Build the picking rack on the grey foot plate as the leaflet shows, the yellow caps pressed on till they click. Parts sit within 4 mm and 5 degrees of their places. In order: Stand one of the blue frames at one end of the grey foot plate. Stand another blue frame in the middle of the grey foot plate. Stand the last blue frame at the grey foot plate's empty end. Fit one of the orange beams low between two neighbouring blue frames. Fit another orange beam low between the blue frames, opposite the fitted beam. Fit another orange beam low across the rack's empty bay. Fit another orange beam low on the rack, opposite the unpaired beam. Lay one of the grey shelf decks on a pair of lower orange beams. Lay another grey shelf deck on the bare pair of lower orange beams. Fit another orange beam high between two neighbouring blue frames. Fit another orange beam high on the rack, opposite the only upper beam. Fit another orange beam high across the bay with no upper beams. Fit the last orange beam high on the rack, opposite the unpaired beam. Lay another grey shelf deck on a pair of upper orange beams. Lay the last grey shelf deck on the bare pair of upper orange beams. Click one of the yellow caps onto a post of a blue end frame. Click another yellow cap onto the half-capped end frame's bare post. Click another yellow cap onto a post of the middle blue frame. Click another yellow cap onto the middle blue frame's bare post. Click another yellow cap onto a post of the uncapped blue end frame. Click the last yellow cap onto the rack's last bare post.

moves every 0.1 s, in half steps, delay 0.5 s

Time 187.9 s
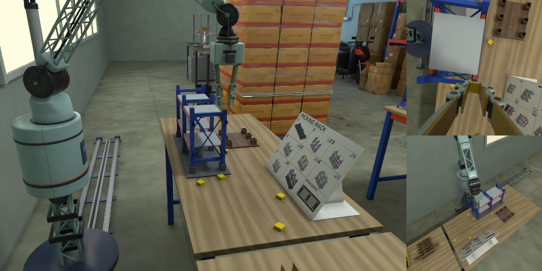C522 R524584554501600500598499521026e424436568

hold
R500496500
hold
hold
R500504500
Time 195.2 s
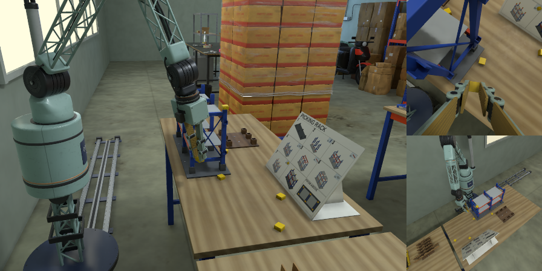C522 R497626525518597514564499423026e427445537

R486396521500520500500
R482406528500524500500
R481420534500526500500
R482450546502528502500
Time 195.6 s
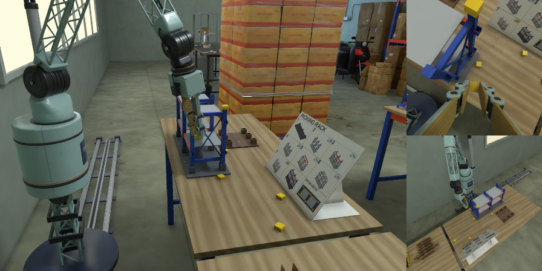C522 R495602527520597510556497417026e410431547

R483480556506526501500
R489502555506520503500
R490508547506514501500
R495508533506510501500
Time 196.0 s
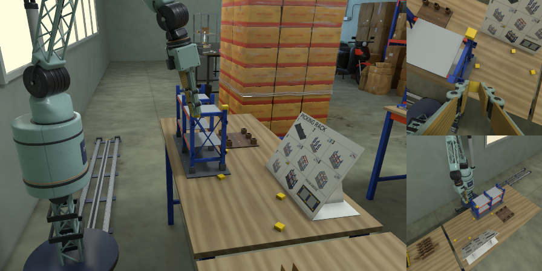C522 R492581532522597505541495409026e393420556

R498504520504506502500
R499502510
hold
hold
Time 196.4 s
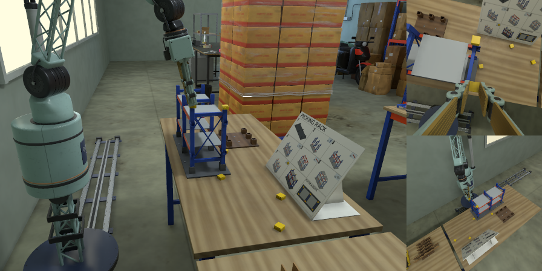C522 R489577543522597503525498403026e385416564

hold
R498494500
R496490498
R496494498
